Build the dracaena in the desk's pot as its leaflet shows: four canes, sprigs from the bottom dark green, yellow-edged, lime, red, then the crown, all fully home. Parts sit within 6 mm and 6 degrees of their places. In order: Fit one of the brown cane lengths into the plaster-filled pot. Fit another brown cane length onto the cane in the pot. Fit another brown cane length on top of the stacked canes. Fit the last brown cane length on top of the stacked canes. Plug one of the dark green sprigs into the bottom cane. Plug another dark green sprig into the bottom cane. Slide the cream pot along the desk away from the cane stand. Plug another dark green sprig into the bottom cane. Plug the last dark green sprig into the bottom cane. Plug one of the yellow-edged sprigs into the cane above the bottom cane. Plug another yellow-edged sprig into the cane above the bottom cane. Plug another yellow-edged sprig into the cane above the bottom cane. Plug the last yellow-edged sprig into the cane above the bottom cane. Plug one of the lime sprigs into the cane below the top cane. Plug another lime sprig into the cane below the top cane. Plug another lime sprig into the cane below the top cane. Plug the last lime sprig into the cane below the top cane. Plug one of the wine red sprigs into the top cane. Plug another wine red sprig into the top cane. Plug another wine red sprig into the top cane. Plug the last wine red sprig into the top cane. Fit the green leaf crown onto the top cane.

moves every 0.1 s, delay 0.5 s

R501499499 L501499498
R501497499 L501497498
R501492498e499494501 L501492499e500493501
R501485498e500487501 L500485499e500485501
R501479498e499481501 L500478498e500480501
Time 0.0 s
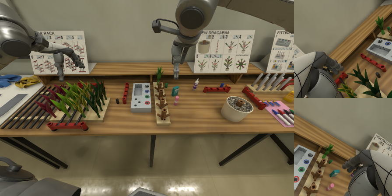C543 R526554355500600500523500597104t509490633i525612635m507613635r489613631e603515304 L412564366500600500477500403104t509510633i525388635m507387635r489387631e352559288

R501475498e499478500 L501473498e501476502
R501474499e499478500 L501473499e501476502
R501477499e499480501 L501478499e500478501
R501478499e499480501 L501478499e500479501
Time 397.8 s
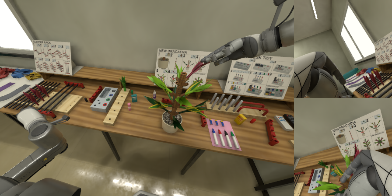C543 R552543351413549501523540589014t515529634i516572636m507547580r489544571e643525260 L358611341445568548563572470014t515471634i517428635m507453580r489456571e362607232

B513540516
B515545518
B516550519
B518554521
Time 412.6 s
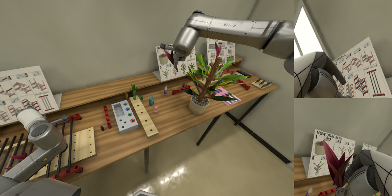C543 R540575405499596526541476588000t517540634i517561635m507549568r489546560e596522311 L359612341445568548563572470014t515471634i517428635m507453580r489456571e362607231

R504498499500501499500t500510497
R507497500500502499500t500510497
R512495502500504498500t500510497
R518493504500506496500t500510497
R523491505501508494500t500510497
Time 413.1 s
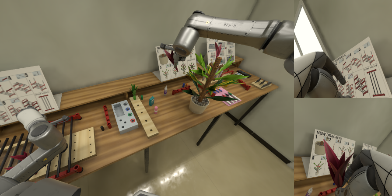C543 R540575405499596526541476588000t517540634i517561635m507549568r489546560e596522311 L359612341445568548563572470014t515471634i517428635m507453580r489456571e362607231

R528490506501510493500t500511496
R534488508501512492500t500511496
R539486508501513491500t500510497
R541486508502513490500t500510497i502490497
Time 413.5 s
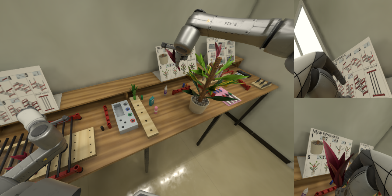C543 R544574406502596526544475586000t517540634i517561635m507549568r489546560e596521310 L359611341445568548563572470014t515471634i517428635m507453580r489456571e362607231

R541486507502514490500t500510497
R538487506502513490500t500510497
R534490505502511491500t500510497
R526496505501510493500t500510497
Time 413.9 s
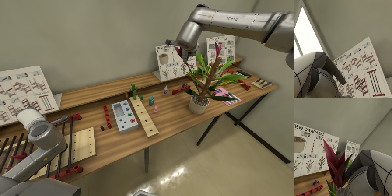C543 R558569409517595526554469579000t517540634i517561635m507549568r489546560e594518310 L359612341445568548563572470014t515471634i517428635m507453580r489456571e362607231

R519500504501508494500t500510496
R512502502501506495500t500510496
R507503501501504496500t500510497
R504502500501502498500t500510497
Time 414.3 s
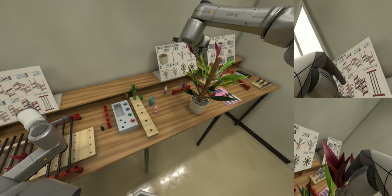C543 R575564413534591523563460567000t517540634i518561635m507549568r489546560e591516311 L359611341445568548563572470014t515471634i517428635m507453580r489456571e362607231

Rt500510497
Rt500510497
Rt500510497
Rt501510497
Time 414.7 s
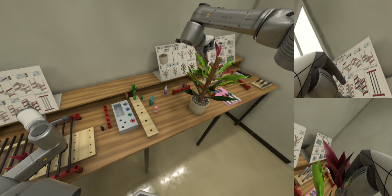C543 R583564414544588519566454559000t517540634i518561635m507549568r489546560e587517313 L359612341445568548563572470014t515471634i517428635m507453580r489456571e362607231

Rt501510497
Rt501510497
R501500497t501510497
Rt501510497
Rt501510497
Rt501510497
hold
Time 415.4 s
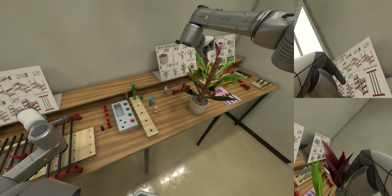C543 R583565415545587520566453558000t517540634i518561635m507549568r489546560e586517314 L359612341445568548563572470014t515471634i517428635m507453580r489456571e362607231

R502499499
R503500498
R505502497
R505503497
R506503497
R506503497
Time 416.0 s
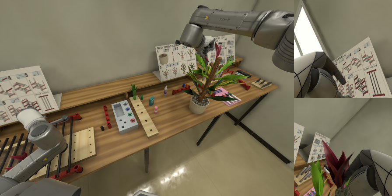C543 R583565414545587520566453558000t517540634i518561635m507549568r489546560e586517313 L359612341445568548563572470014t515471634i517428635m507453580r489456571e362607231

R506504496
R506504496
R507504496
R507504496
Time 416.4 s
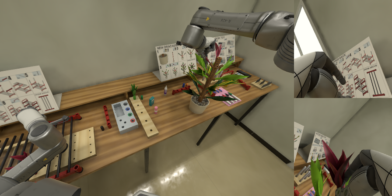C543 R585566414545587520566453558000t517540634i518561635m507549568r489546560e587518313 L359611341445568548563572470014t515471634i517428635m507453580r489456571e362607231

R506503497
R503501498
hold
hold
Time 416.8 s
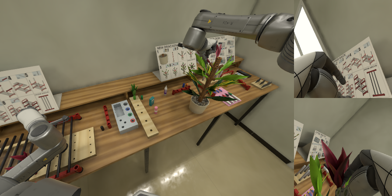C543 R587568413545587520566453558000t517540634i518561635m507549568r489546560e589518313 L359611341445568548563572470014t515471634i517428635m507453580r489456571e362607231

hold
hold
Rt501506498i501494498
Rt500501500i500499500
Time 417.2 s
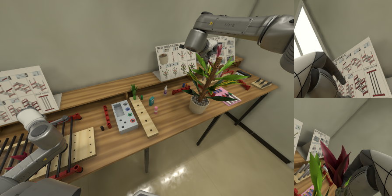C543 R589570413545587520566453558000t517540634i518561635m507549568r489546560e591519312 L359611341445568548563572470014t515471634i517428635m507453580r489456571e362607231

Rt500499500i500501500
hold
Rt500499500i500501500
Ri500501500
R501499498t499496500i499504500
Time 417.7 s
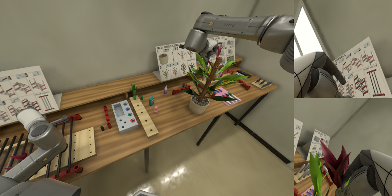C543 R589570413545587520566453558000t517540634i518561635m507549568r489546560e591519312 L359612341445568548563572470014t515471634i517428635m507453580r489456571e362607231

Rt499492500i499508500m500500502r500498504
Rt499492500i499508500m500498508r500497507
Rm500499505r500497507
Rm500499507r500499506
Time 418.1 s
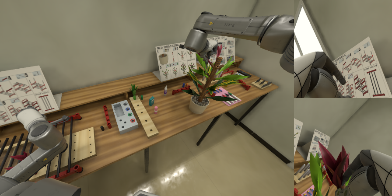C543 R589570413545587520566453558002t516538634i518563636m507549568r489546560e591519312 L359611341445568548563572470014t515471634i517428635m507453580r489456571e362607231

Ri499501500m500500506r500500505
R501498497
R501494493
R502490490m500500501
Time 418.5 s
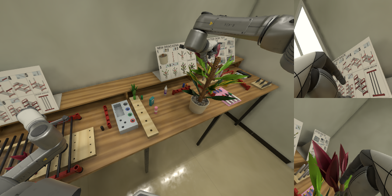C543 R589570412545587520566453558011t515531634i517570636m507548570r489544564e591519312 L359611341445568548563572470014t515471634i517428635m507453580r489456571e362607231

R502487488
R503486486
R502486486
R501485484499498501500
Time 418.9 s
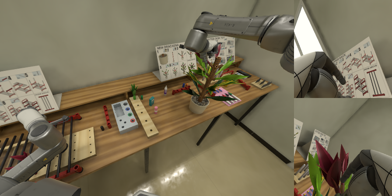C543 R589569412545587520566453558014t515529634i516572636m507547579r489543571e591519312 L359612341445568548563572470014t515471634i517428635m507453580r489456571e362607231

R499483479499496503500
R496481471499494504500
R490481462498491506500
R485483458498490507500
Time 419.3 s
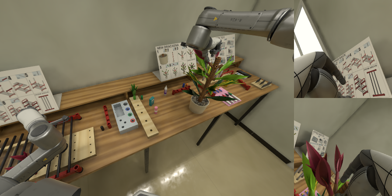C543 R589565408545587520566453558014t515529634i516572636m507547579r489543571e594515309 L359611341445568548563572470014t515471634i517428635m507453580r489456571e362607231

R482485458498489508500
R483489462498489508500
R486492469499490507500
R490494476500492506500
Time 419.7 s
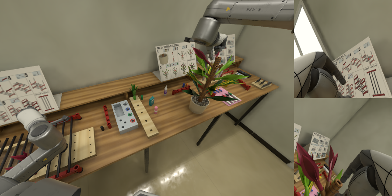C543 R588558399541589522564455562014t515529634i516572636m507547579r489543571e602508302 L359612341445568548563572470014t515471634i517428635m507453580r489456571e362607231

R494496483500494505500
R497497490499496503500
R499499495
hold
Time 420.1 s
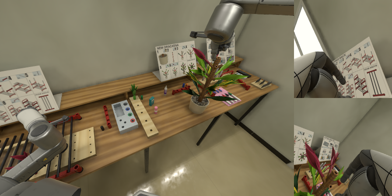C543 R580552383528593526557462573014t515529634i516572636m507547579r489543571e613503290 L358611341445568548563572470014t515471634i517428635m507453580r489456571e362607231

hold
hold
B500500501
B499501507
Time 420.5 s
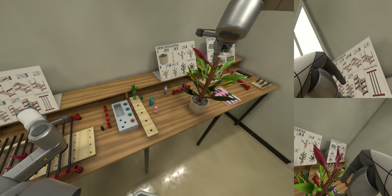C543 R576550376519594528552466578014t515529634i516572636m507547579r489543571e618502284 L358611341445568548563572470014t515471634i517428635m507453580r489456571e362607231

B498502516
B496503525
B494504534
R499498498 B493505542
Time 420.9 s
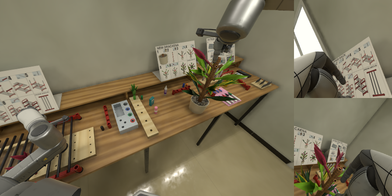C543 R576551376519594528552466578014t515529634i516572636m507547579r489543571e619502284 L358612341445568548563572470014t515471634i517428635m507453580r489456571e362607231

B492506550
B491507558
B490507564
B489508570
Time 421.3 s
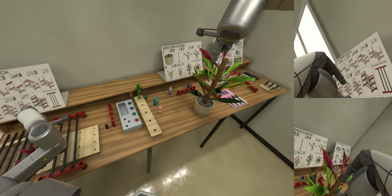C543 R576551376519594527552467578014t515529634i516572636m507547579r489543571e619502282 L358611341445568548563572470014t515471634i517428635m507453580r489456571e362607233

B488508574
B488509578
B488509580
B487509582
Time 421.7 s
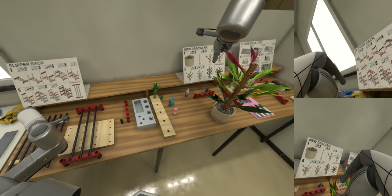C543 R576550376519594527552467578014t515529634i516572636m507547579r489543571e620502281 L358611341445568548563572470014t515471634i517428635m507453580r489456571e362607235

B486509583
B487509582
B487509580
B488509577
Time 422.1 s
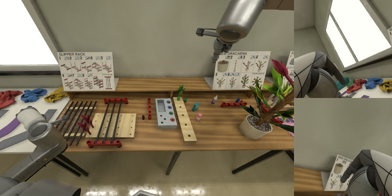C543 R576550376519594527552467578014t515529634i516572636m507547579r489543571e621502281 L358611341445568548563572470014t515471634i517428635m507453580r489456571e363607236

B488508573
B489508568
B490507562
B492506556
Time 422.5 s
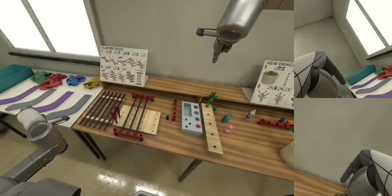C543 R576550376519594527552467578014t515529634i516572636m507547579r489543571e621502281 L359612341445568548563572470014t515471634i517428635m507453580r489456571e363607235

B493505549
B494505541
B495504532
B496503523
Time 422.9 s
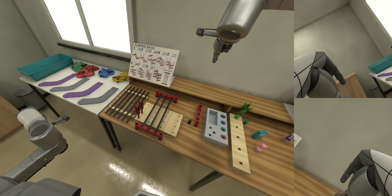C543 R576550376519594527552467578014t515529634i516572636m507547579r489543571e621502281 L359611341445568548563572470014t515471634i517428635m507453580r489456571e363607235

B498502513
hold
hold
hold
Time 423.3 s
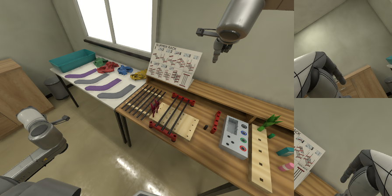C543 R576550376519594527552467578014t515529634i516572636m507547579r489543571e620502283 L359612341445568548563572470014t515471634i517428635m507453580r489456571e362607233

hold
hold
hold
hold
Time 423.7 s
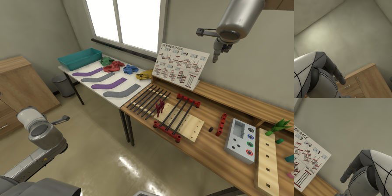C543 R576550376519594527552466578014t515529634i516572636m507547579r489543571e619502284 L359612341445568548563572470014t515471634i517428635m507453580r489456571e362607231

hold
R500504500500499501500
R498510501500498502500
R495518502499497504500
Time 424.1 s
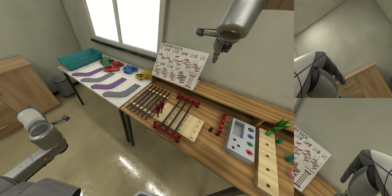C543 R576550376519594528552466578014t515529634i516572636m507547579r489543571e619502284 L358612341445568548563572470014t515471634i517428635m507453580r489456571e362607231

R494526504499496506500
R492534507498494507500
R489541508498493508500
R487546509498492510500
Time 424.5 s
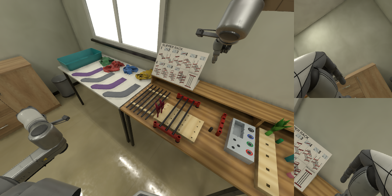C543 R575552376518594528552467579014t515529634i516572636m507547579r489543571e619502284 L358612341445568548563572470014t515471634i517428635m507453580r489456571e362607231

R486549509498492511500
R486550510497492511500
R485549510497492511500
R484549509498492511500
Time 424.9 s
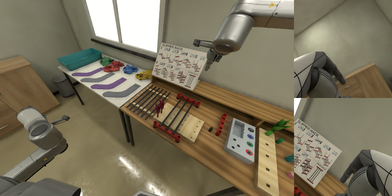C543 R571564379508596526549474583014t515529634i516572636m507547579r489543571e620508287 L358612341445568548563572470014t515471634i517428635m507453580r489456571e362607231

R484550508498492511500
R483550507498492511500e498536510
R483550506499492511500e497534508
R482550504499493511500
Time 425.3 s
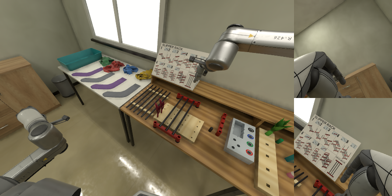C543 R564586383491597522542484589014t515529634i516572636m507547579r489543571e622521291 L358611341445568548563572470014t515471634i517428635m507453580r489456571e362607231

R482550503499493511500
R481549503500493511500
R481550502501494510500
R480548502501495509500
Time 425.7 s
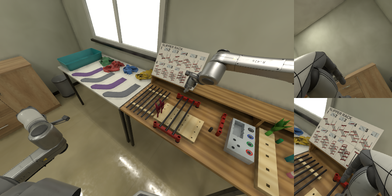C543 R556608387474595516533494594014t515529634i516572636m507547579r489543571e622536296 L358612341445568548563572470014t515471634i517428635m507453580r489456571e362607231

R478544502501495509500
R479536502502496508500
R482528502502498506500
R487519501502499504500
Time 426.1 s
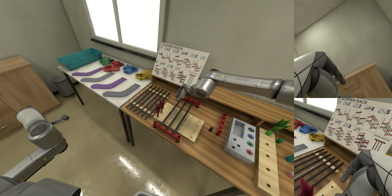C543 R547628389458590511523499597014t515529634i516572636m507547579r489543571e619551299 L358611341445568548563572470014t515471634i517428635m507453580r489456571e362607231

R491512500501499502500
R496505499
R499501499
hold
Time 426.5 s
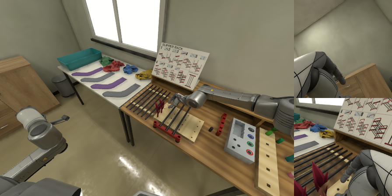C543 R538646390447585508517501599014t515529634i516572636m507547579r489543571e614567301 L358611341445568548563572470014t515471634i517428635m507453580r489456571e362607231

hold
R498503499t500502500i500497500
R495508499501500501500
R492512499t501506499i501493499m500500499r500500499
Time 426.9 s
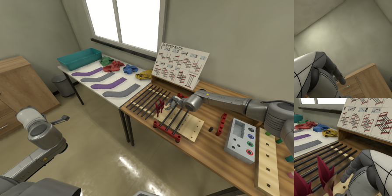C543 R534651391445583508515500599014t515529634i516572636m507547579r489543571e610572303 L359611341445568548563572470014t515471634i517428635m507453580r489456571e362607231

R491513500t500502500i500498500m499500501r500500501
R491512500t500503499i500496499m499500500r500501500
R492512500t500499500i500501500m500500501r500500501
R493511500i500501500
R494509499t500499501
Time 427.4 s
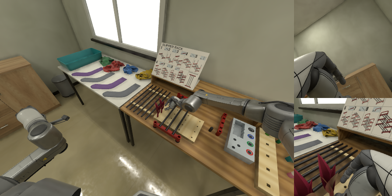C543 R533652391445583509515500599012t515530634i516570636m507547579r489543571e609574303 L359611341445568548563572470014t515471634i517428635m507453580r489456571e362607231

R497505499
hold
hold
hold
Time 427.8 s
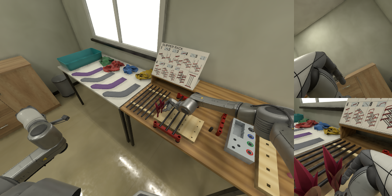C543 R529658391444583509515499599007t516534634i517567635m507547580r489544571e605578304 L359611341445568548563572470014t515471634i517428635m507453580r489456571e362607231

hold
Rt501503500i500499500
Rt501506500i500496500
hold
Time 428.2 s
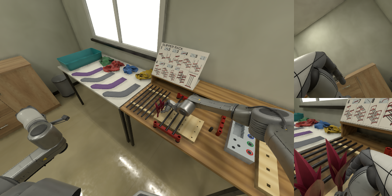C543 R527661392444583509515499599009t516533634i517568635m507547580r489543572e603581304 L359611341445568548563572470014t515471634i517428635m507453580r489456571e362607231

Rt501505500i500495500
Rt501505500i501495500
Rt500501500i500499500
Rt501505498i501495498m500500499r500500498
Rt501509496i502491496m500500497r500500497
R500498499t501511496i502489496m500500496r500500497
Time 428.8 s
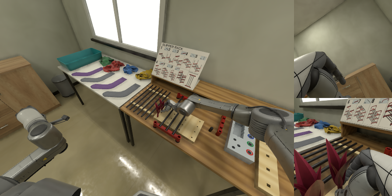C543 R527661392444583509515499599002t516538635i517565635m507547580r489543572e603581304 L359611341445568548563572470014t515471634i517428635m507453580r489456571e362607231

R500494498t501511497r500500497
R500489498t501511497m500500497r500500497
R501486498t501510497m500500497r500500497
R501485499t501510497m500500497r500500497
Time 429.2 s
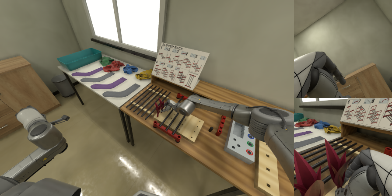C543 R527661392444583509515499599000t517539634i517563635m507547580r489543571e603581304 L359611341445568548563572470014t515471634i517428635m507453580r489456571e362607231

R502484500500500501500t501510497m500500497r500501497
R503484500500500502500
R506482502501501503500t501510497m500500497r500501497
R507479503501501503500
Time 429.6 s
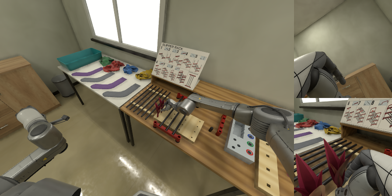C543 R527658392444583509515499599000t517540634i518563635m507547575r489543567e604580304 L359611341445568548563572470014t515471634i517428635m507453580r489456571e362607231

R508472504501502504500t501510497m500500497r500501498
R509465506500502506500
R510457507500503508500t501509497m500501498r500502499
R509451508500504509500
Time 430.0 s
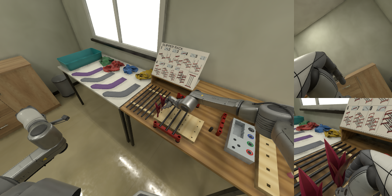C543 R528652392443582510516499599000t517541634i518562635m507547572r489544563e606576304 L359611341445568548563572470014t515471634i517428635m507453580r489456571e362607231

R506449506499505509500
R504447506499506510500
R501447504498507511500
R498447502498507511500
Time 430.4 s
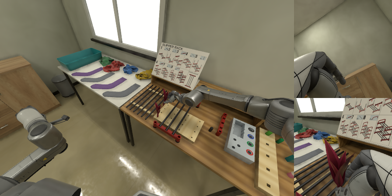C543 R532639396438577512519500598000t517541634i518562635m507547569r489545561e610570303 L359611341445568548563572470014t515471634i517428635m507453580r489456571e362607231

R497447501497508511500
R496447500497508511500
R497447498497508511500
R497447496497508510500e503476498
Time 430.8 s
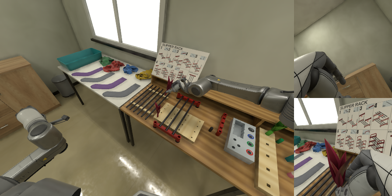C543 R534617399429568517527504596000t517541634i518562635m507548568r489547560e615561301 L358611341445568548563572470014t515471634i517428635m507453580r489456571e362607231

R498447495498508510500e503474497
R498447494498508510500
R500448493498508509500
R500447492499507509500
